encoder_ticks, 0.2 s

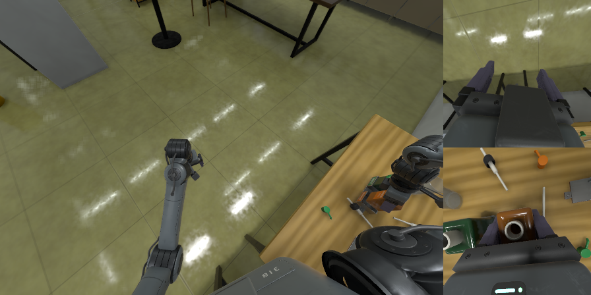R joints 21 120 -78 115 -61 -2 72, 10 -652 814, -47 -17 -86, -34 94 0, 60. L joints 17 -7 -28 98 5 -115 24, 462 31 768, 0 0 -100, 0 -100 0, 94. Torso joints 321. Camera 216 -23 1431, 39 -16 -91, -38 -92 0
2292,3412,1159,3358,1358,2020,2866,60,2237,1971,1730,3157,2100,737,2327,94,321

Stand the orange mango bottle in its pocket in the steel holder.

2292,3413,1159,3358,1358,2020,2865,56,2237,1971,1730,3157,2101,737,2327,94,321
